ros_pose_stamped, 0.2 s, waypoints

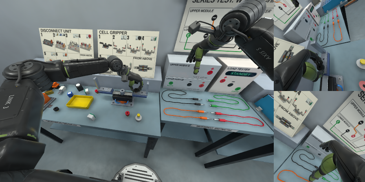R 555 -200 303, 0 0 -100, 100 0 0, 96, tips 15 -12 123, 21 106 124, 4 106 125, -13 107 122, -28 104 102. L 530 79 121, -1 1 -100, -50 86 1, 19, tips 14 -30 124, 24 -64 125, 6 -65 125, -10 -43 56, -22 -42 51. Base. Camera 105 11 529, 71 11 -70, 15 -99 0
right_pose: {position: {x: 0.5548, y: -0.2004, z: 0.3027}, orientation: {x: -0.707, y: -0.707, z: 0.000, w: 0.001}}
right_gripper: {position: 0.0960}
right_thumb: {thumb_x: 0.0150, thumb_y: -0.0119, thumb_z: 0.1231}
right_index: {index_x: 0.0211, index_y: 0.1056, index_z: 0.1242}
right_middle: {middle_x: 0.0039, middle_y: 0.1062, middle_z: 0.1253}
right_ring: {ring_x: -0.0125, ring_y: 0.1067, ring_z: 0.1216}
right_little: {little_x: -0.0282, little_y: 0.1043, little_z: 0.1022}
left_pose: {position: {x: 0.5301, y: 0.0795, z: 0.1210}, orientation: {x: 0.260, y: -0.966, z: -0.004, w: 0.005}}
left_gripper: {position: 0.0192}
left_thumb: {thumb_x: 0.0142, thumb_y: -0.0302, thumb_z: 0.1238}
left_index: {index_x: 0.0239, index_y: -0.0642, index_z: 0.1254}
left_middle: {middle_x: 0.0063, middle_y: -0.0646, middle_z: 0.1251}
left_ring: {ring_x: -0.0101, ring_y: -0.0427, ring_z: 0.0559}
left_little: {little_x: -0.0220, little_y: -0.0417, little_z: 0.0510}
base: {forward: 0.0000, left: 0.0000, turn_left: 0.000}

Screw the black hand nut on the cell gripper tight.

right_pose: {position: {x: 0.5548, y: -0.1998, z: 0.3024}, orientation: {x: -0.707, y: -0.707, z: 0.001, w: 0.001}}
left_pose: {position: {x: 0.5300, y: 0.0807, z: 0.1203}, orientation: {x: 0.068, y: -0.998, z: -0.006, w: 0.004}}
left_gripper: {position: 0.0040}
left_thumb: {thumb_x: 0.0142, thumb_y: -0.0456, thumb_z: 0.1191}
left_index: {index_x: 0.0222, index_y: -0.0549, index_z: 0.1227}
left_middle: {middle_x: 0.0061, middle_y: -0.0559, middle_z: 0.1218}
left_ring: {ring_x: -0.0101, ring_y: -0.0425, ring_z: 0.0557}
left_little: {little_x: -0.0212, little_y: -0.0410, little_z: 0.0509}
